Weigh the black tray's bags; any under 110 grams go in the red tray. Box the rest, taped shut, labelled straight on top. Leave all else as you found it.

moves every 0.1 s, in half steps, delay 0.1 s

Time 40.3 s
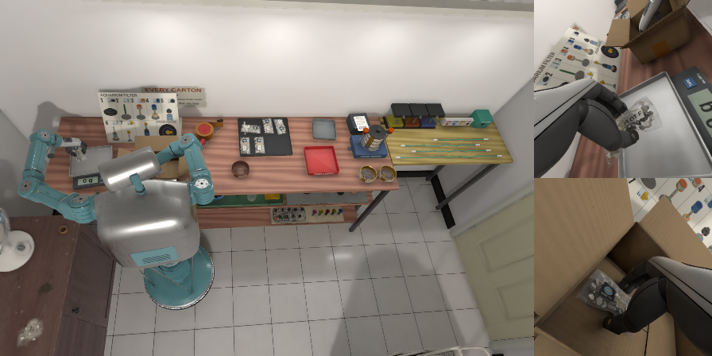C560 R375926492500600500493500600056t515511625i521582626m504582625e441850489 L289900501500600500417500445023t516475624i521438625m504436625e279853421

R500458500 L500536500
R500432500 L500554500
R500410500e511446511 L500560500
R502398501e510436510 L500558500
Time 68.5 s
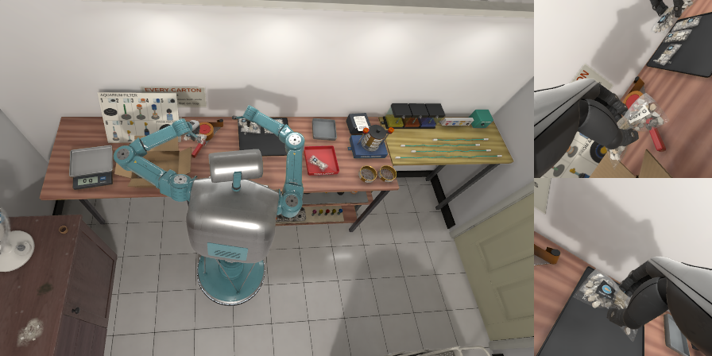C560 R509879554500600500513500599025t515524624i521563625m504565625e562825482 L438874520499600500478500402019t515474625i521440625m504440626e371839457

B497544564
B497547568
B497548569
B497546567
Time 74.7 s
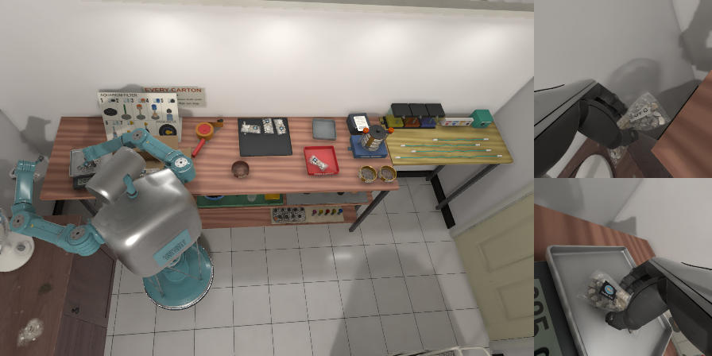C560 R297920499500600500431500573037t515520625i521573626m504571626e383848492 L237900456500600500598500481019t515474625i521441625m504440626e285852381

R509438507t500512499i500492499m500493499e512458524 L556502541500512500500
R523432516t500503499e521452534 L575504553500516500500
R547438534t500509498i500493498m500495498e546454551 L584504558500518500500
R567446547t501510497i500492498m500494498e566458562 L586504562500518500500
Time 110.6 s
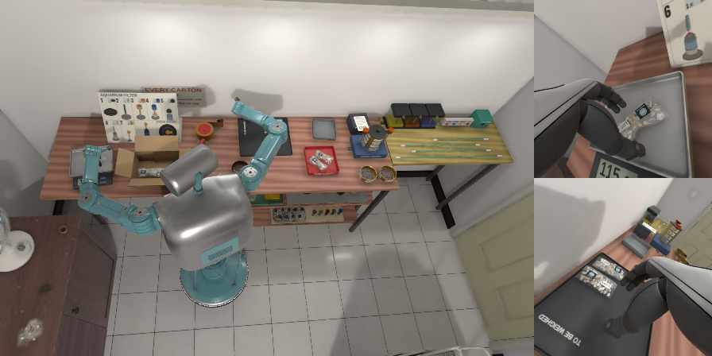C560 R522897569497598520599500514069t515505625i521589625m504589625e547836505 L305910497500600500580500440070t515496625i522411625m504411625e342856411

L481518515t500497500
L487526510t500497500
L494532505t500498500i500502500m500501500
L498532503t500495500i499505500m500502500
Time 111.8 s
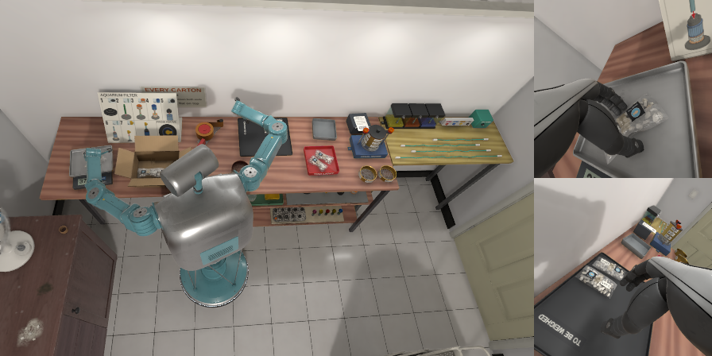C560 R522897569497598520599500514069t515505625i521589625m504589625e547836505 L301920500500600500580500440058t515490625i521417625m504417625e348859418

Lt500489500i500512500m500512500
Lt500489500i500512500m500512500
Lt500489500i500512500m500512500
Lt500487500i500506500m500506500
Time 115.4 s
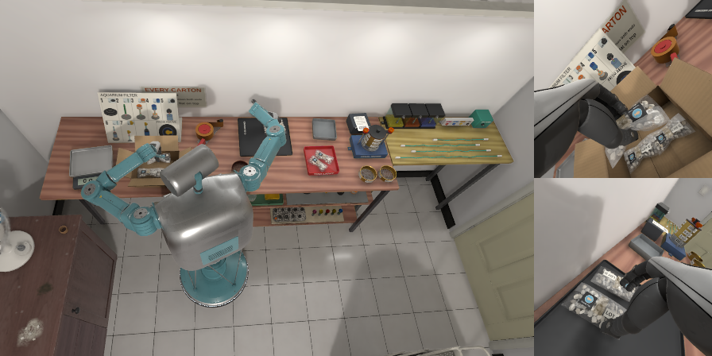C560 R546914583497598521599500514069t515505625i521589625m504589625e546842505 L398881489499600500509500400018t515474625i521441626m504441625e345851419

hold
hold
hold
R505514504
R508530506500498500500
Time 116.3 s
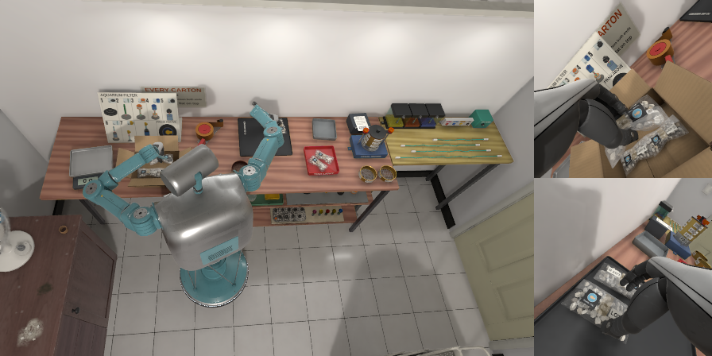C560 R547921584497598520599500516069t515505625i521589625m504589625e543846505 L400882489500600500508500400018t515474625i521441626m504441625e346852420

R498528506
R499526504
R500520503 L502500501
hold
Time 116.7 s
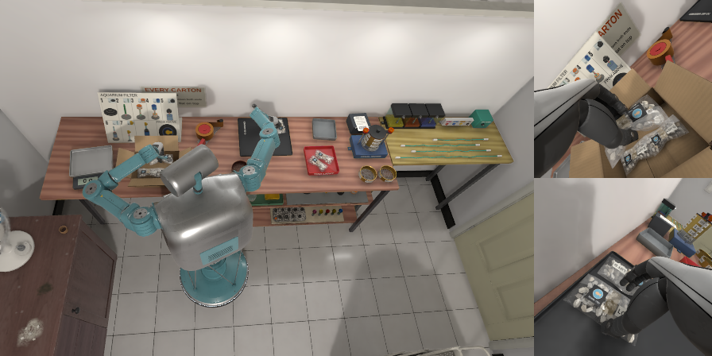C560 R548926585497598520599500516069t515505624i521589625m504589625e539850506 L400881489500600500508500400018t515474625i521441626m504441625e346852420

Rt500506500i500494500m500495501
Rt500512500i500488500m500489501
Rt500512500i500487500m500488501
Rt500511500i500488500m500488500
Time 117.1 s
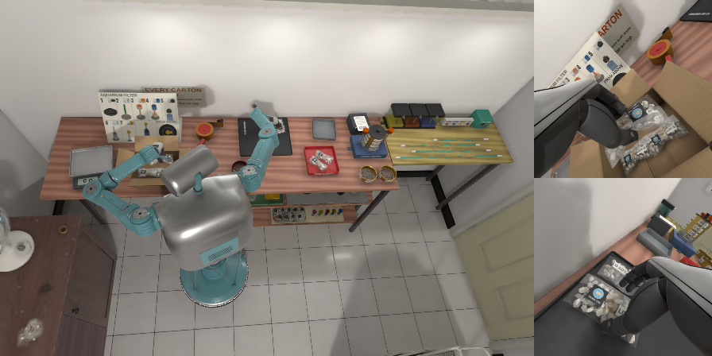C560 R548927585498598521599499515061t515508624i521584625m504585625e538851506 L400882489500600500508500400018t515474625i521441626m504441625e346852420

Rt500510500i500488500m500488500
Rt500510500i500488500m500488500
Rt500510500i500488500m500489500
Rt500498500i500489500m500488500
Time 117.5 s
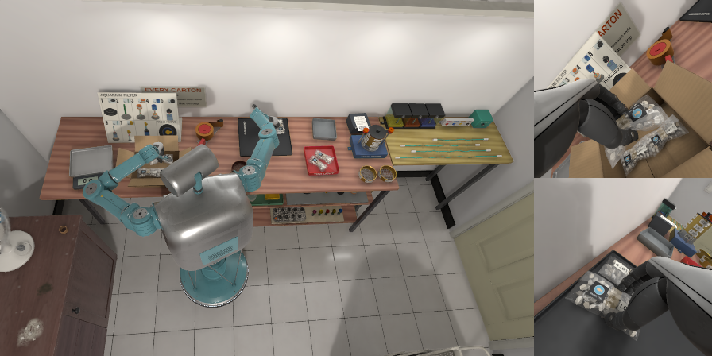C560 R548927586497598521599499516040t515517625i521571625m504573625e538851506 L400882489500600500508500400018t515474625i521441626m504441625e346852420

Ri500493499m500490500
Ri500498499m500494500
Rt500504499i500496499m500500499
Rt500509499i500494499m500500499
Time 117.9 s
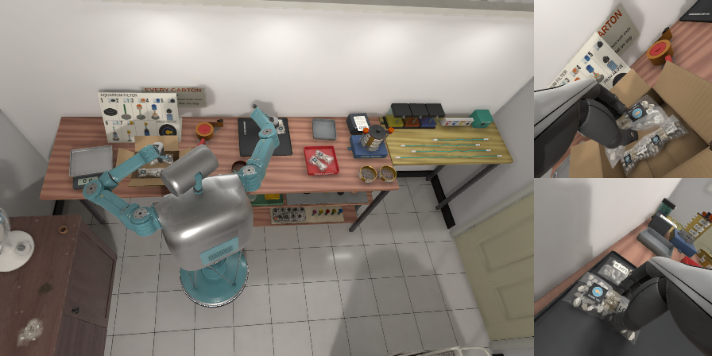C560 R548927586497598521599500516033t516515625i521562626m504562626e538851506 L400882489500600500508500400018t515474625i521441626m504441625e346852420

Rt500511498i499493498m500499499
Rt500509499
Rt500508499m500498500
Ri500496499m500498500
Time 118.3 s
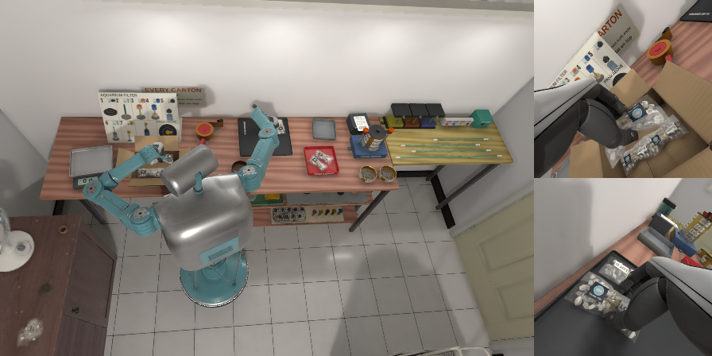C560 R548927586497598520599500516027t516519624i521559625m504563624e538851506 L400882489500600500508500400018t515474625i521441626m504441625e346852420

hold
Rm500498500
Rt500507499i500495499
R498502499 L500502503
R497484500m500498500 L502516504
R496464499t500507499 L503536502500502500500
R484448495500494500500 L503560502
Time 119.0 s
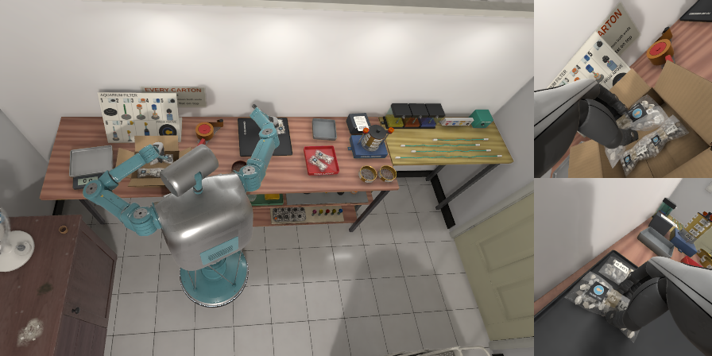C560 R547926585497598520599500516025t516521624i521558625m504562625e539850506 L400883489500600500508500400018t515474625i521441626m504441625e347853420

R464444487498486499500t500503500i500497500 L504576505
R436452478500476497500m500499500e535464491 L504584505
R414464471498466496500i500499500m500498500e526468492 L502584501
R422476473497470498500t499503501i500504501m500499501e514478495 L500568500
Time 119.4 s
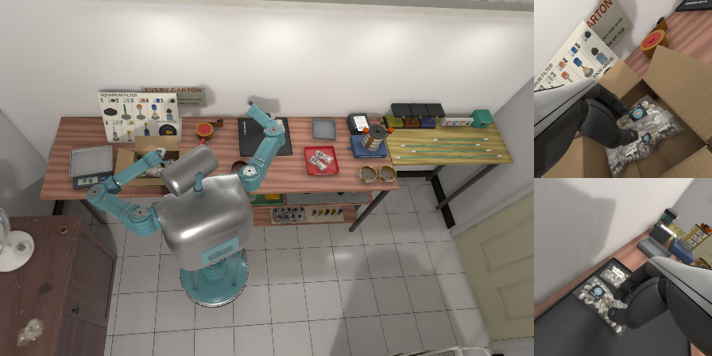C560 R540916583496598520597499526017t516526624i521555625m504560624e546843505 L401898490500600500507500400018t515474625i521441626m504441625e348861418

R458488485t499509501 L500534500
Rt500503500i500502500
Rt500502500i500501500
R500500500500498500500t500504500
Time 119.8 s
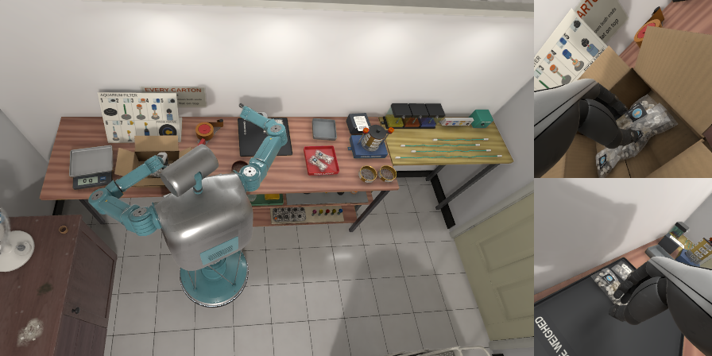C560 R529912579495598518592498538013t515530625i521558626m504559625e547840504 L401907490500600500507500400018t515474625i521441626m504441625e349865416

Rt500506499i500499499m500498499
R500500500500500500500t500501500i500501500m500499500
R502500501t500501500m500501500
Rt500501500m500501500
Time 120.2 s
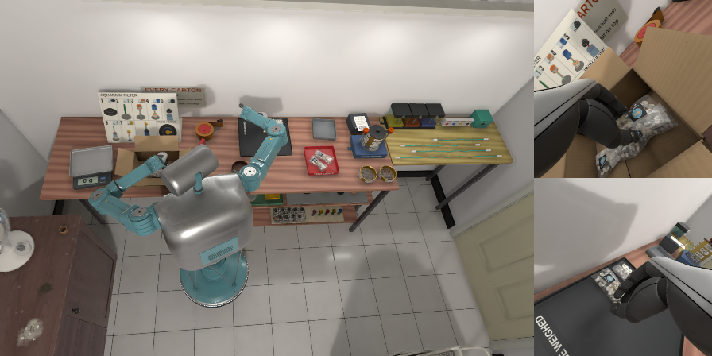C560 R529912579494598518592498539008t515535624i521557625m504558625e548840504 L401907490500600500507500400018t515474625i521441626m504441625e349865416

R503500500502502501500t500496500i500506500m500506500 L500506500
R514502501506508502500t500490500i500511500m500510500 L500524500
R526504502509516502500t500485500i500515500m500515500 L501542498
R536506505512522504500t500483500i500517500m500517500 L500552500
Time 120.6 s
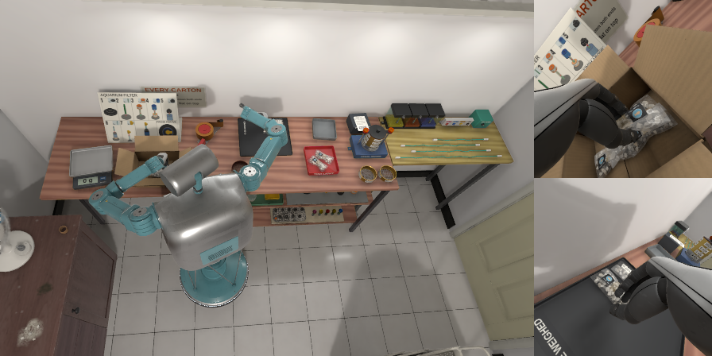C560 R531913579494598520593498536018t515531624i521563625m504563625e548841504 L401909490500600500507500400018t515474625i521441626m504441625e349866415

R542506505515526504500t500482500i500518500m500518500 L500554500
R542506505516528505500t500484500i500515500m500515500 L500546500500502500500
R540506503515526507500 L500532500
R535506504512522504500
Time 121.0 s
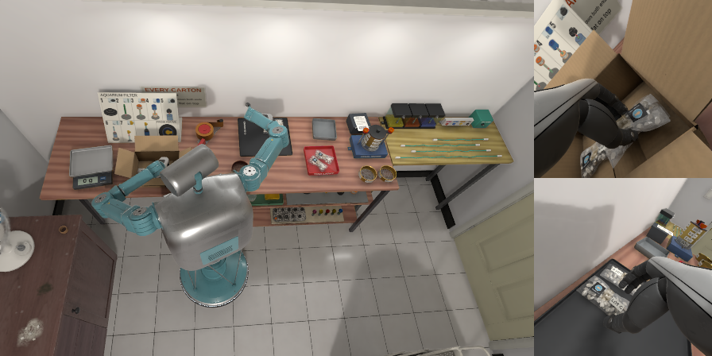C560 R539914581496595530598498519060t515510624i521585625m504585625e550842503 L401920490500600500507500400018t515474625i521441626m504441625e351871413

R525504504509516502500m500502500 L501504498t501491498i500504499m500502499
R513502503504508501500i500501500 Lt500498499i500496500m500495500
Lt500509500i500484501m500484501
L500500500t500514500i500479500m500483500
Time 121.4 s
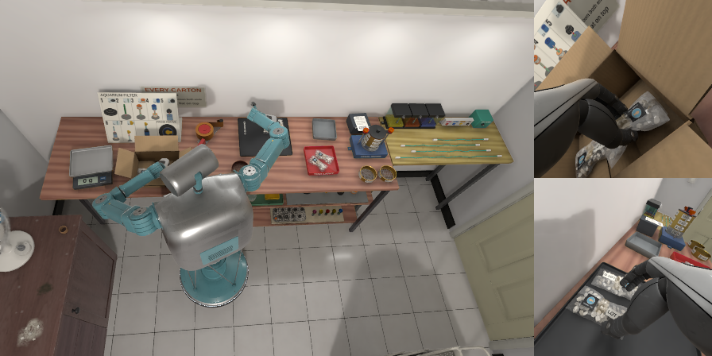C560 R544914582497593537600500507069t515505624i521589625m504589625e551843502 L401922490500600500507500400020t515474625i521439626m504439625e351872413

Lt501513499i500482499m500482499
Li500487498
Lt500503500i500491499m500494500
Li500494499
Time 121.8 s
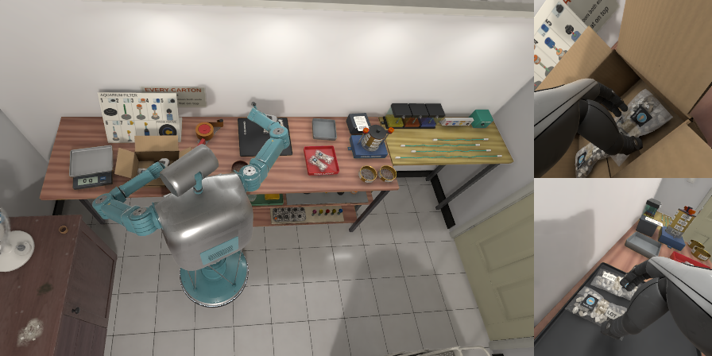C560 R545914582497593537600500507070t515505624i521589625m504589625e551843502 L401922490500600500507500400054t515488624i521419625m504419625e351872413

Lm500501500
Lt500499500i500498500
Li500501501
Li500504501
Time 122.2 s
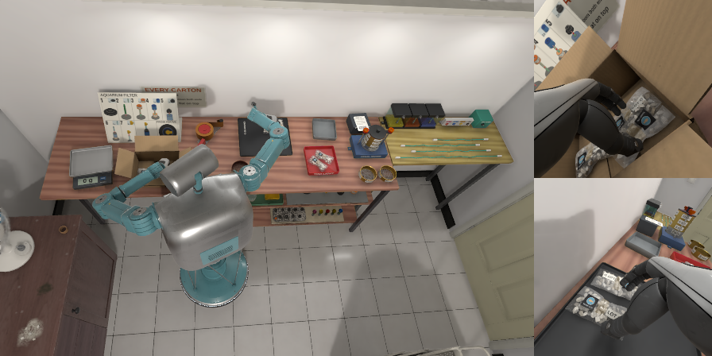C560 R545914582497593537600500507070t515505624i521589625m504589625e551843502 L401922490500600500507500400058t515489625i521414624m504418625e351872413

hold
Li500504500
hold
R499510504
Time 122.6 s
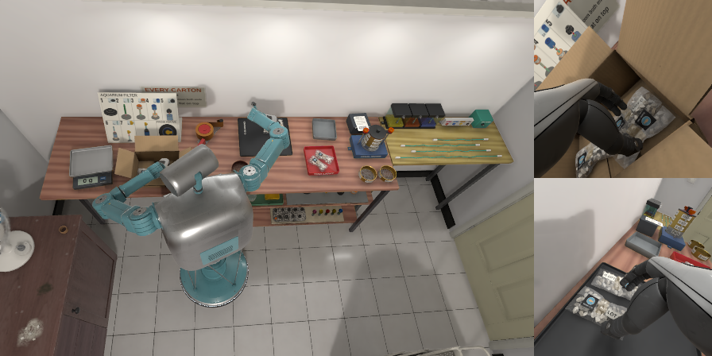C560 R545914582497593537600500507070t515505624i521589625m504589625e551843502 L401922490500600500507500400056t515488624i521417625m504418625e351872413

R497524510
R497534513
R499536514
R499534514
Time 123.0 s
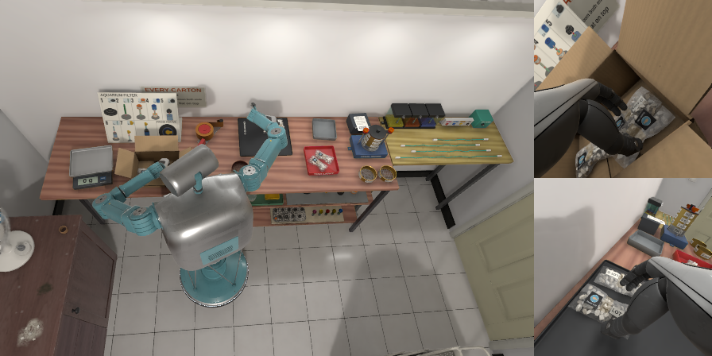C560 R544918583497593537600500507070t515505624i521589625m504589625e547846503 L401922490500600500507500400055t515488624i521418625m504418625e351872413

R499532512
R500528510
R499526507
R498518506
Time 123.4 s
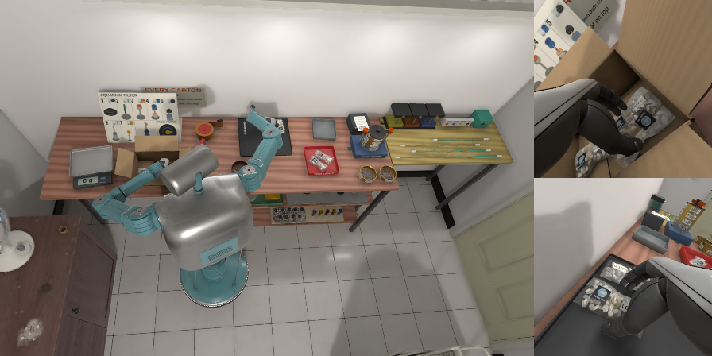C560 R544926586497593537600500507070t515505624i521589625m504589625e542850505 L401922490500600500507500400055t515488624i521418625m504418625e351872413

Li501502501
R499506502502500501500
Rt500502500i500499500m500499501
Rt500507500i500493500m500493501 Li500501500
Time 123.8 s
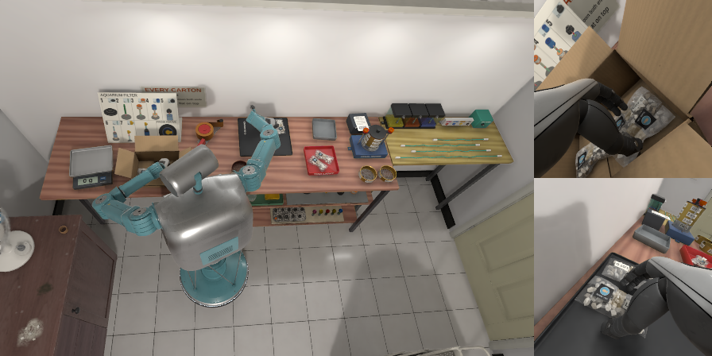C560 R544927587498593537600499506070t515505624i521589625m504589624e540851505 L401921490500600500507500400054t515488624i522418626m504418625e351872413

Rt500513500i500488500m500488501
Rt500512500i500488500 Li499501499
Rt500511500i500488500m499488500
Rt500510500i500488500m499488500
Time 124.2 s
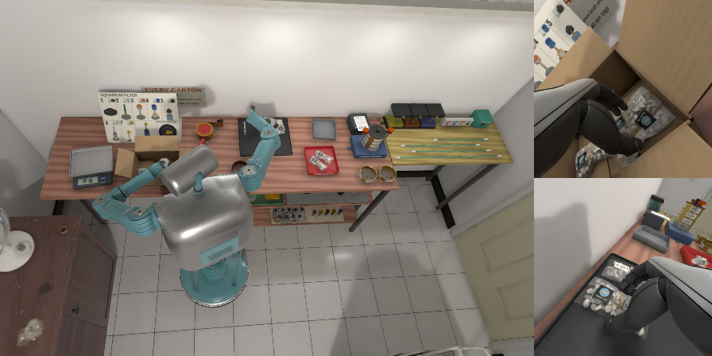C560 R544927587499593538600499506050t515515624i521579625m505582625e540851505 L401921490500600500507500400054t515488624i521419626m504418625e351872413

Rt500509500i500488500m499488500
Rt500510500i500487500m500488500
Rt500511499i500493499m500488500 Li500501500
Rt500500499i500492499m500489500 Li501500500
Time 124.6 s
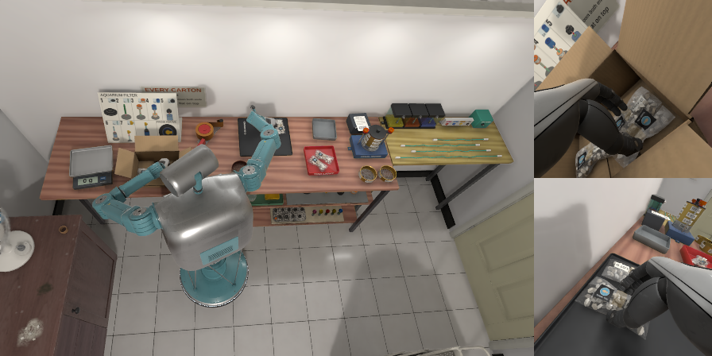C560 R544927587498593538600499506032t515522625i521567626m504570625e540851505 L401922490500600500507500400054t515488624i521419625m504418625e351872413

Rt501506499m499500500 Li501500500
Rt501510498i500491498m500501499
Li499500500
hold
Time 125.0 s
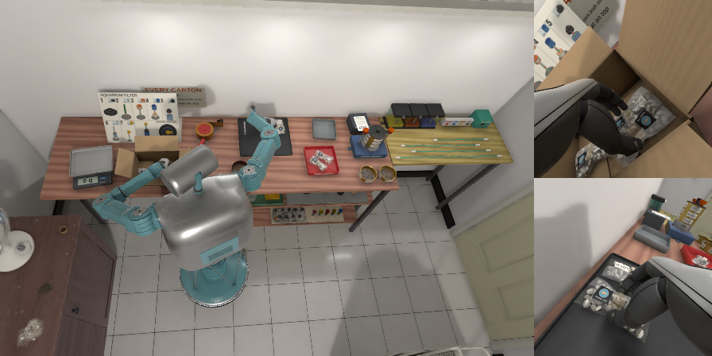C560 R544927587498593538600499506027t515522625i521563626m504564625e540851505 L401922490500600500507500400055t515488624i522418625m504418625e351872413

hold
R500486500e506484502 L500480500
R496464499 L500458500i500501500
R483448492498494499500t500506499i499495499 L499430502
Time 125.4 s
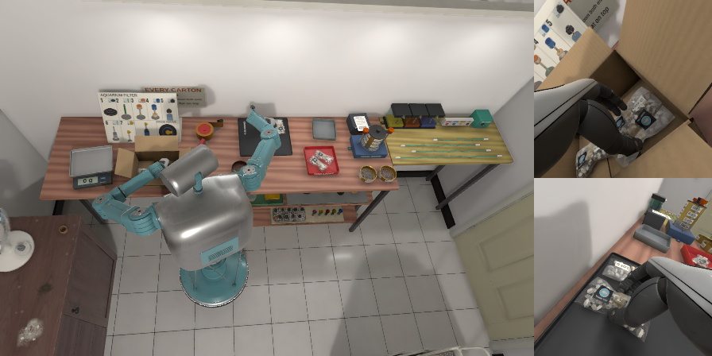C560 R544926587498593538600500507023t515526624i522561626m505566624e541850505 L401920490500600500507500400055t515488624i521418625m504418625e351871413

R466448479497486498500t500503499i499497499 L497410500t500503500i500497500m500497500e485456519
R440460466496476499500 L490400500t500508500i500492500m500492500e479448517
R420474456494468498500 L477404497t500507500e478448506
R427484461495470496500t500501501i500502501m500497501 L465434493499504502500
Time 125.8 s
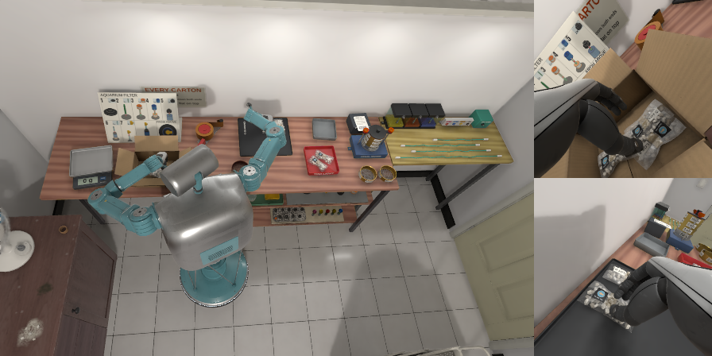C560 R536916583495593536599499516015t515531623i521557624m505566624e547844504 L400903490500600500507500400060t515491625i521415625m504415625e348863416

R462490481 L475470496
R492498494t500502501m500496501
R502502501499500502500t500504500m500495500
Rt500503499i500497499m500499499
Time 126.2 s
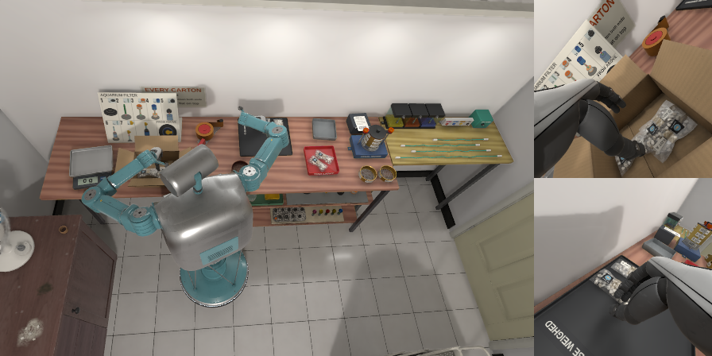C560 R527914577492594533596498529014t515532624i521559625m505563625e550842503 L396894489499600500505500400069t515495624i521411625m504411625e345858414

Rt499500500i501500500m500499500
Rt500501500i500499500m500499500
R500498500t500504499i500498499m500498499 L500498500
Rt501506499i500497499m500497499e504504501 Le498504503
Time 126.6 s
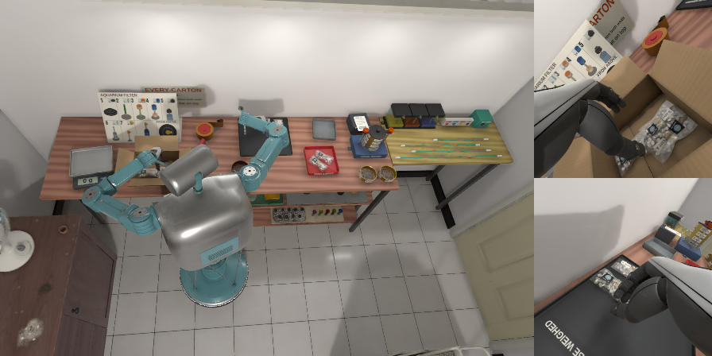C560 R527914578492594533596498529010t515534624i521558625m505560625e550842503 L396894489499600500505500400069t515495624i521411625m504411625e345858415

Rt500498500i500501500m499501500e507510501 Le497510508
Rt500501500i500500501m499500500e510516500 L500500500e495516509
Rt500502499i500498500m500499500e511518499 Le496518512
Ri500497499e513522500 Le493520515
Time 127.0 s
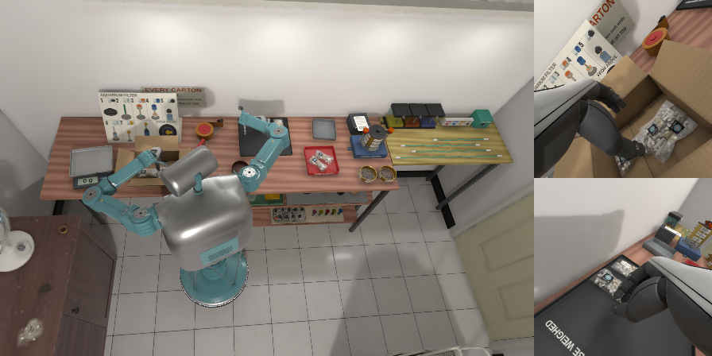C560 R527914578492594533596498529006t515537623i521557625m504559625e551844503 L396894489499600500505500400069t515495624i521411625m504411625e344859416

R500498500t500497501i500503500m500500501e513526500 L500498500e492522517
Ri500504501e514528498 Le494522518
Re513528500 Le494522518
Rt500499501e510526500 L500500500e494522518
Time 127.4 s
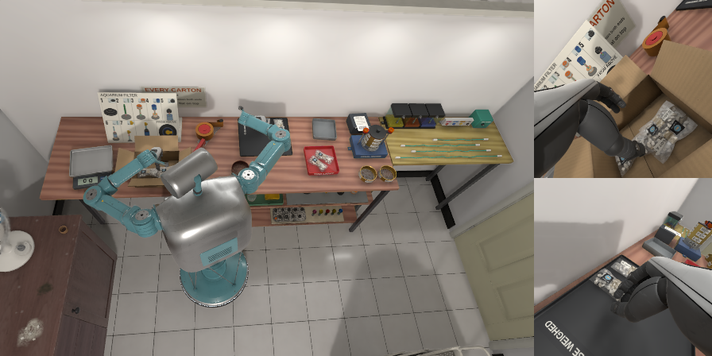C560 R527914578491594533596498529008t515536624i521558625m504559625e554849503 L396894489499600500505500400069t515495624i521411625m504411625e343864419

Re510524500 Le495520516
R500502500e507522501 Le496516515
Re504518501 L500500500e497514513
Le498510509
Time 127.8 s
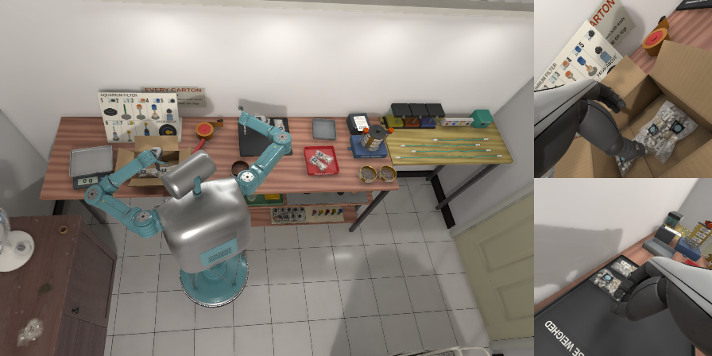C560 R527914578492594533596498529009t515535625i521559625m504559625e556854503 L396894489499600500505500400069t515495624i521411625m504411625e342868422

L500502500
hold
hold
hold
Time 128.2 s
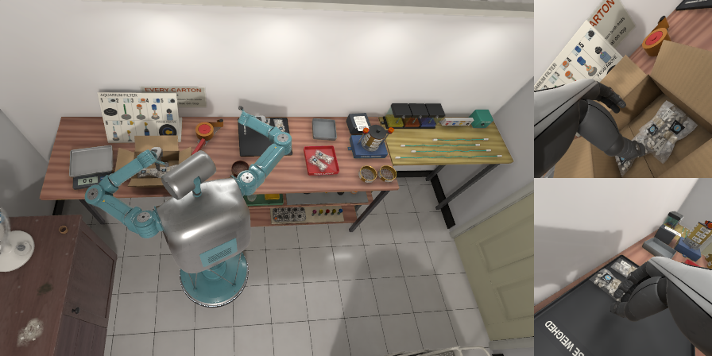C560 R527914578491594533596498529009t515535625i521559625m504559625e556856503 L396894489499600500505500400069t515495624i521411625m504411625e342870424

hold
hold
R511500506494504498500t500497500i500503500m500503500
R521500512487510497500t500491500i500508500m500508500
R531500516482516496500t500486500i500513500m500513500
